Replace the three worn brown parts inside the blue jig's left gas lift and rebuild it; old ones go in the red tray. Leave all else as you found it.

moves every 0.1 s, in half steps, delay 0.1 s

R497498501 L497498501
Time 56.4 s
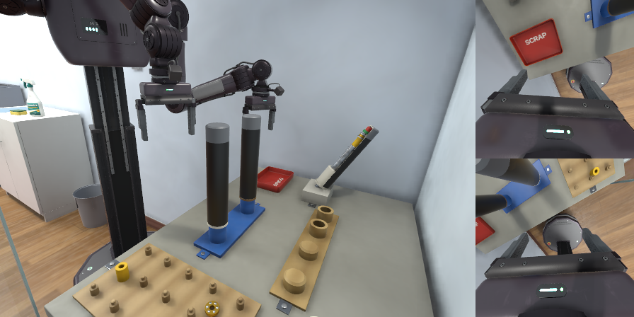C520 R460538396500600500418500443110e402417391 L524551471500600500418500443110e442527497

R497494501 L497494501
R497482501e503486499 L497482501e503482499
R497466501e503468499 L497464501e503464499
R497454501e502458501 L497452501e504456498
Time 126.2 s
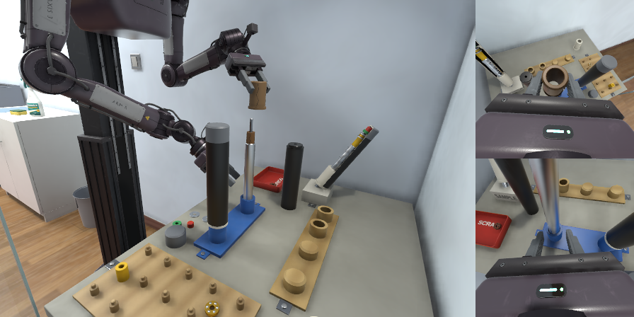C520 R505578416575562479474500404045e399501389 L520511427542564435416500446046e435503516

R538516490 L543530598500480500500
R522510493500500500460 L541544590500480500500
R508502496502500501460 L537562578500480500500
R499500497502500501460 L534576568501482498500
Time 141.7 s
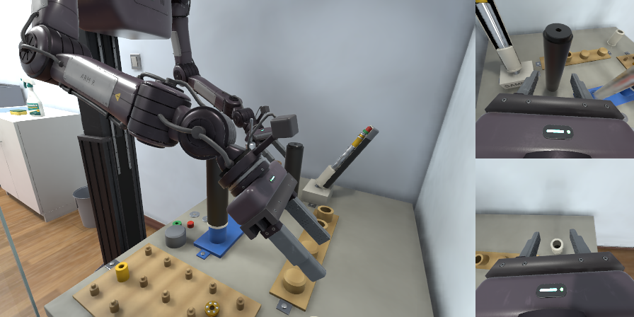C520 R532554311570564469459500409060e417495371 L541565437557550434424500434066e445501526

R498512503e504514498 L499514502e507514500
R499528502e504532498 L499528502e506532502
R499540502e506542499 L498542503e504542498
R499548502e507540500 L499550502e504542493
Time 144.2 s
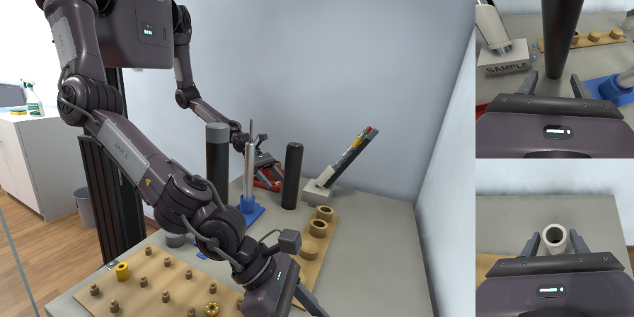C520 R537591309570564469459501409060e431515369 L541590437557550435425500434066e446526526

R498500503
hold
R499496502500500500460
R499496502500500500460
R499496502500500500460
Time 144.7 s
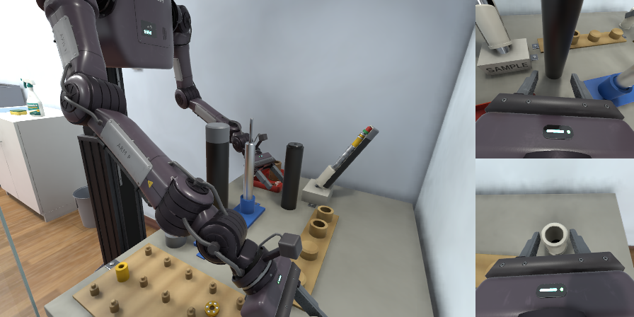C520 R537593308570564469459500409060e432514369 L541590437557550435424500434066e446526526

hold
R498498503500500500460
R498498503500500500490
R498498503500500500490
R498498503500500500490
hold
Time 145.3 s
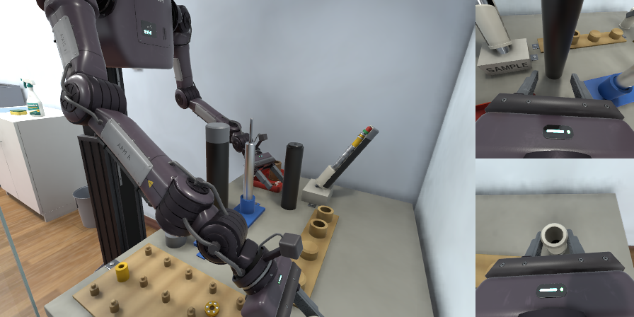C520 R537593308570564469459501409046e432514369 L541590437557550435424500434066e446526526

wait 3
R499494502 L499494502
R499482502e506482499 L499484502e504486498
R497464501e506464499 L498468503e504468498
R497450501e503456499 L498454503e504458498
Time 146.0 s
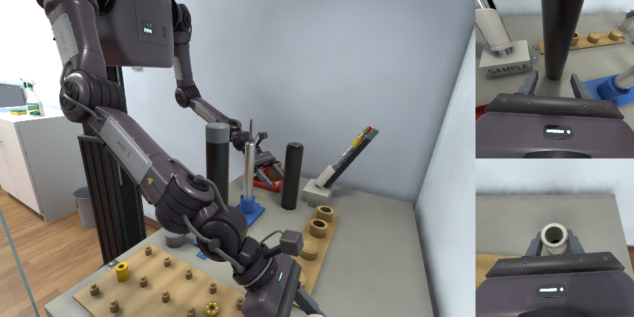C520 R538590308570564469459501409046e432513369 L541587437557550435424500434066e446525526

R498444503e497460501 L498448503e502458501
R498446503e500460500 L497450501e503460499
R498458503e506456499 L497460501e505460496
R498462503e508456498 L499462502e505460496
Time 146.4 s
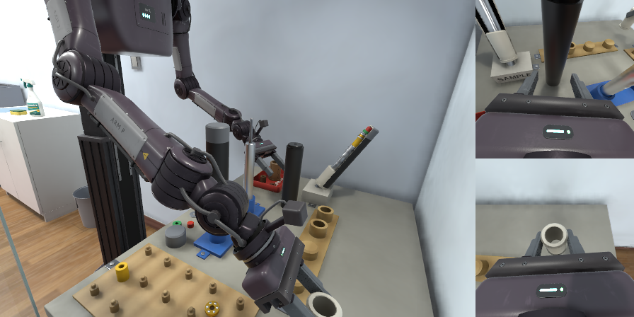C520 R537579308570564469459501409046e430505369 L541577437557550435424500434066e445515527

R499458502e507458500 L499460502e505460496
R499456502e506458499 L499458502e505460496
R498460503e508456498 L498464503e505462496
R496472502e516454498 L498474503e508464491
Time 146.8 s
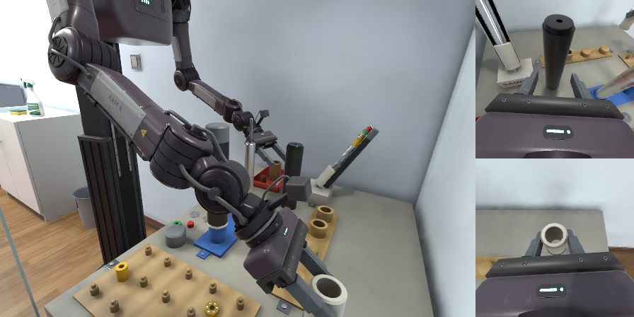C520 R537571308570564469459501409046e431495369 L541568437557550434424500434066e445506527

R498488503
hold
hold
hold
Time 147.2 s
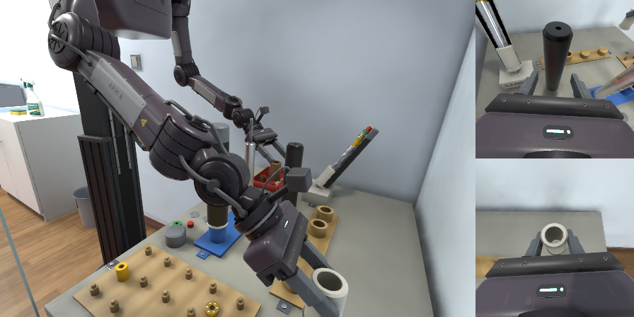C520 R537569308570564469459501409046e432490369 L541566437557550435424500434066e446501526

hold
R496480502
R498464503497500501500
R497440515497498501500 L499498502
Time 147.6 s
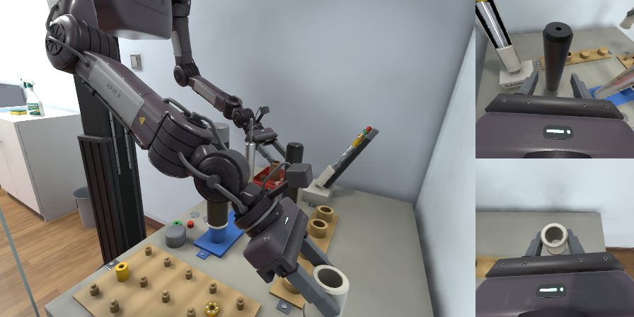C520 R537566308570564469459500409046e431491369 L541566437557550435424500434066e446502526

R493422532500496500500
R487424556500494500500
R484434578498490499500
R484442593499488497500
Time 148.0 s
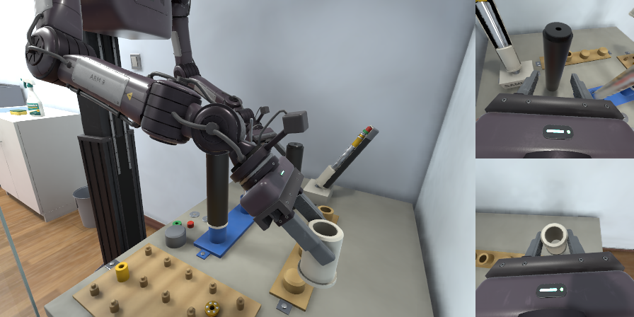C520 R535552318571565471463499407046e419495372 L541566437557550434424500434066e446502526

R484446595501486498500
R484448595500486500500
R484448595500486500500
R483448597500486500500
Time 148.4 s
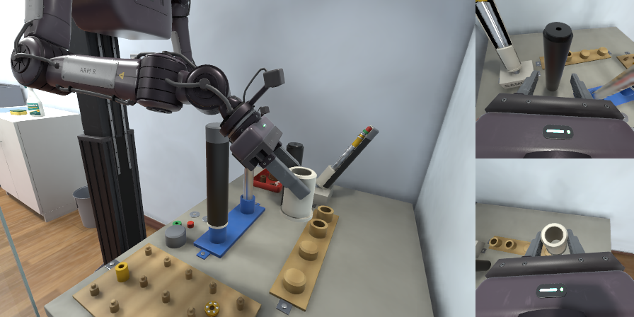C520 R531540338573564478472499404046e406499377 L541566437557550434424500434066e446502526

R482448596500488500500
R482448596501488498500
R483448597501486498500
R482448596500486500500
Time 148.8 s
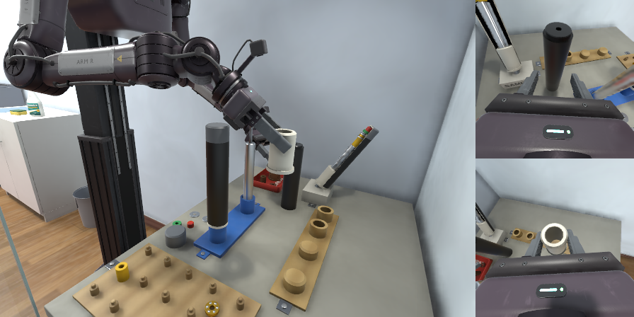C520 R527529359575564486481500402046e398500383 L541566437557550434424500434066e446502526

R483448594500488500500
R483448594500488500500
R482450596500486500500
R482454596500486500500
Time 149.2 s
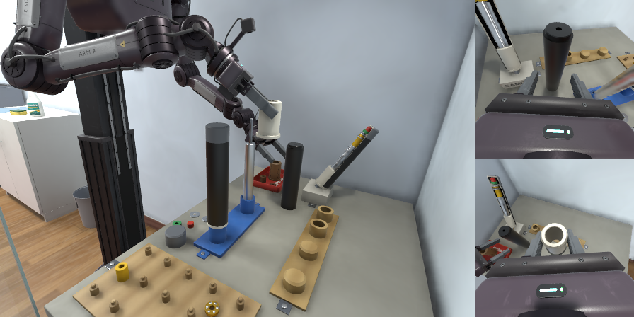C520 R523517380576564493491500400046e393500387 L541566437557550434424500434066e446502526

R480460598500488500500
R480470602498488499500
R481482600499490497500
R483498587501492498500
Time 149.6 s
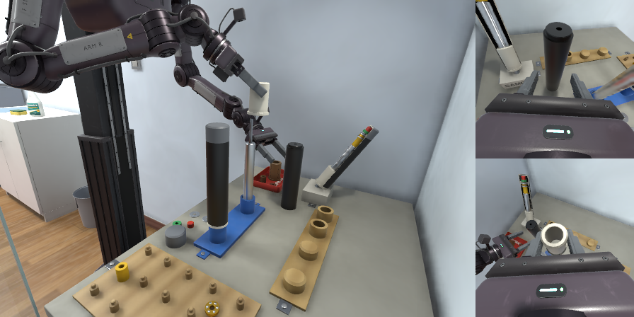C520 R518510403577564500501499400046e391499385 L541566437557550434424500434066e446502526

R483514568500492500500
R489540541
R493564517
R497570505
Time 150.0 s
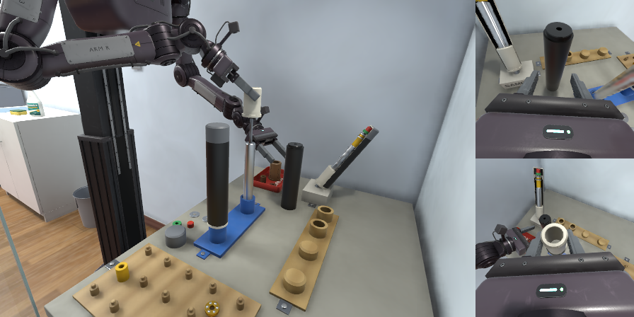C520 R516516415577564503505499400046e393497376 L541566437557550434425500434066e446502526

R497566501
R497550501
R496530502
R497512501
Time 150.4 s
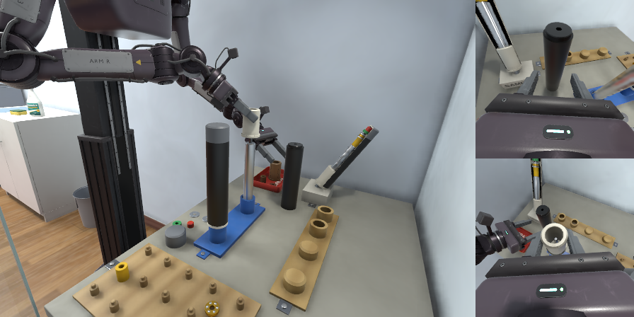C520 R516529415577564503505499400046e391497376 L541566437557550434424500434066e446502526

R497502501
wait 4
R500498500
hold
R498498499
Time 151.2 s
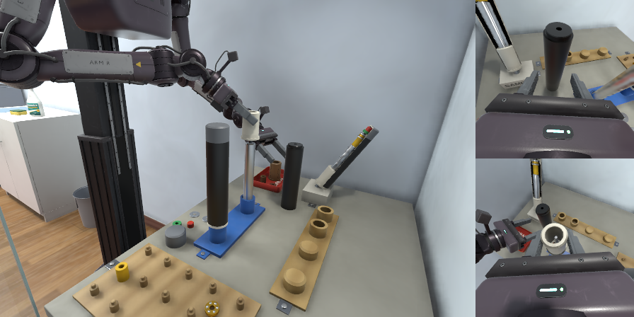C520 R515530415577564503505499400046e391497377 L541566437557550434424500434066e446502526

hold
hold
hold
R497506501
R496514499
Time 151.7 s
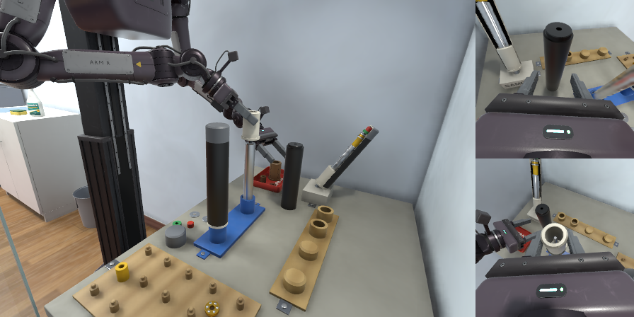C520 R516530415577564503505499400046e391497377 L541566437557550434424500434066e446502526

R497518501
R497520501
R497528501
R497540501
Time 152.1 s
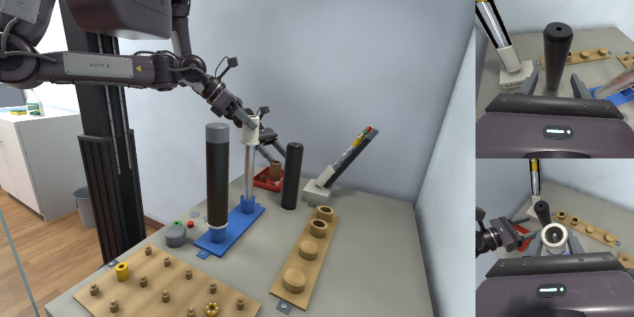C520 R515534415577564503505499400046e391497377 L541566437557550434424500434066e446502526

R497560501
R499576502
R499586502
R497588501
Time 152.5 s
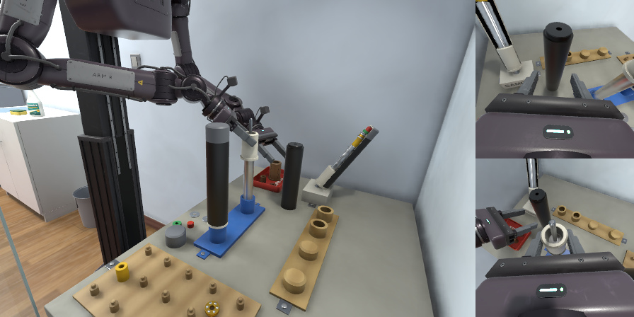C520 R516547415577564503505499400046e391498379 L541566437557550434425500434066e446502526

R497586501
R496584499
R494576501
R497562501
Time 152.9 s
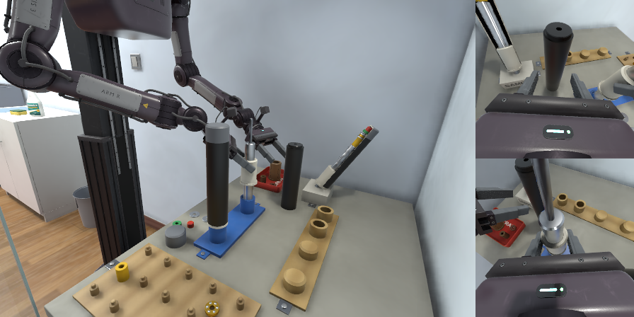C520 R516567415577564503505499400046e394500383 L541566437557550434425500434066e446502526

R497542501
R497524501
R497510501
hold
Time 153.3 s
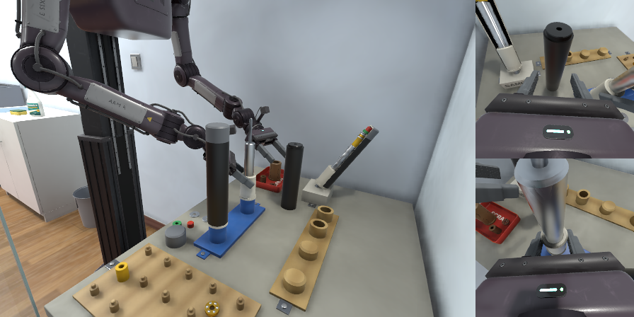C520 R516578415577564503505499400046e398501386 L541566437557550434425500434066e446502526

hold
hold
R496502499500500500515
hold
hold
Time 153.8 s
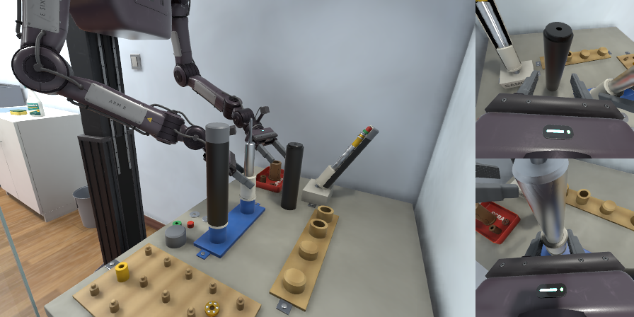C520 R516578415577564503505500400046e398501386 L541566437557550434424500434066e446502526

hold
R497496501
R487492501e493496488
R472486498
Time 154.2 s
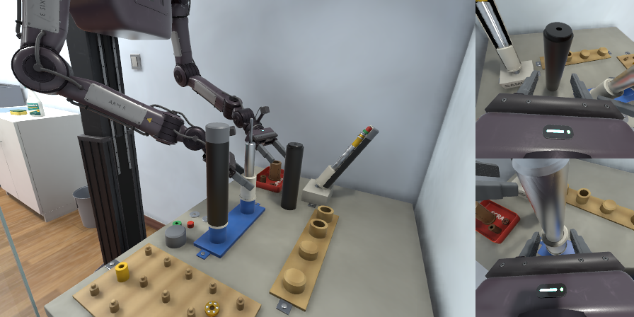C520 R515578415577564503505500400061e398501386 L541566437557550434424500434066e446502526

R447474496500500500500
R426466496501502503475
R418470489501510510500
R418482482500520514500
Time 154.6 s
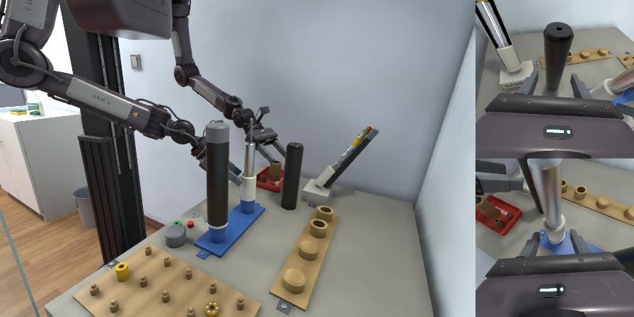C520 R505573414576565503504500400061e388498382 L541566437557550434424500434066e446502526

R431494478501526517500
R443502477501528520500
R450506474503530521500
R450508474504530522500
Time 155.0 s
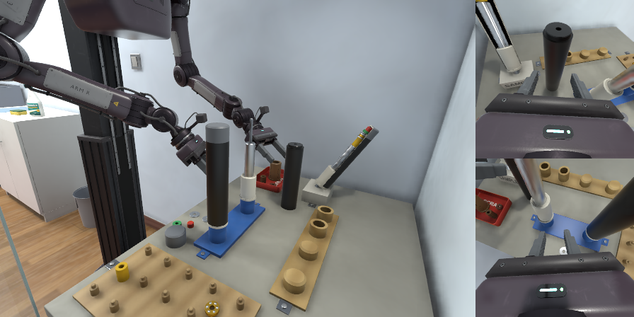C520 R489571409566574491486500401036e377494383 L541566437557550434424500434066e446502526

R450508471506530521500
R449506468507528522500
R448506463508528520500
R448506458509530518500
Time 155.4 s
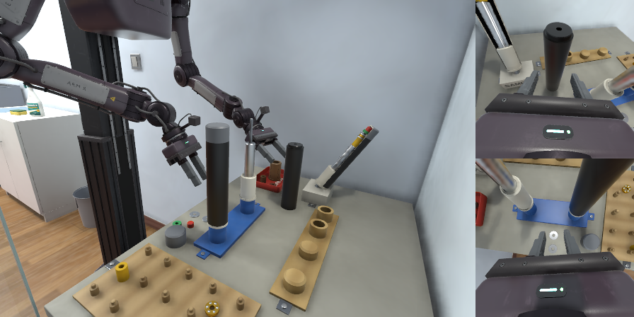C520 R478573402550585481464500407036e373493386 L541566437557550434424500434066e446502526

R447506450509530518500
R447504443509530516500
R446504433510532514500
R447502424512532515500
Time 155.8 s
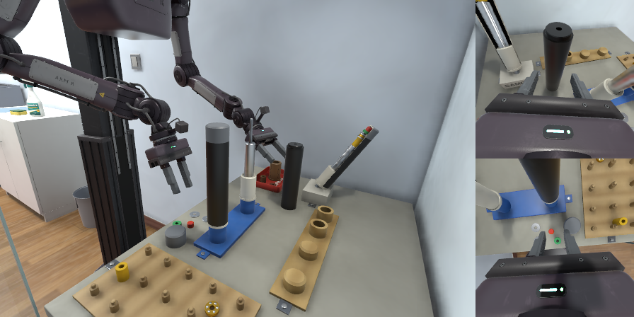C520 R468574392535591478446500416036e367491389 L541566437557550434424500434066e446502526

R448504419512532515500
R449506418511532512500
R451512414511532509500
R454516414512532508500
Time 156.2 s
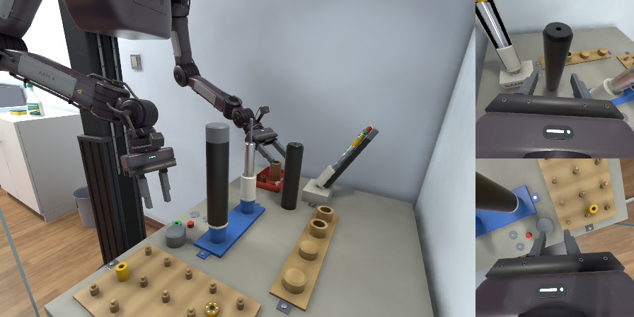C520 R457575375519596480427500432036e363490400 L541566437557550434424500434066e446502526

R458522412510534507500
R461528414508532506500
R472538431507526504500
R482546454505518503500
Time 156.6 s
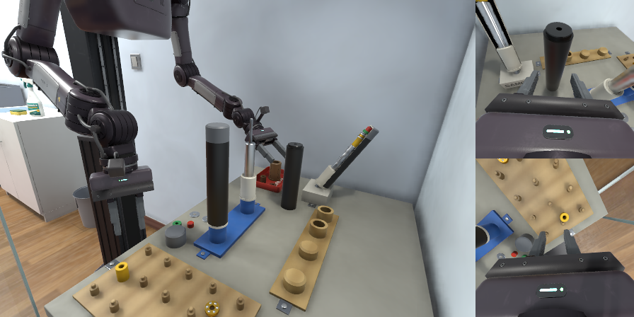C520 R448580356508598485412500452036e374495412 L541566437557550434425500434066e446502526

R489540476
R496526492
R497512501
R499500502498502499500
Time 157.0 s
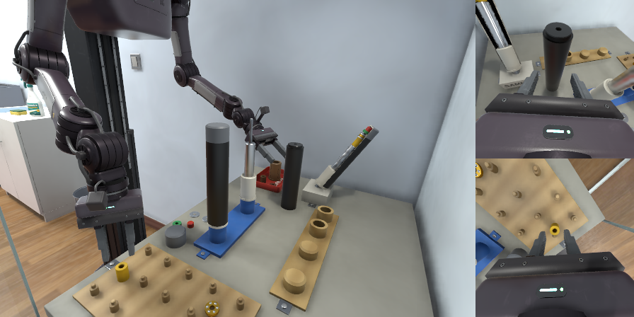C520 R444590347505599488408500462036e380498409 L541566437557550435424500434066e446502526

R499498502
hold
hold
hold
R500510500
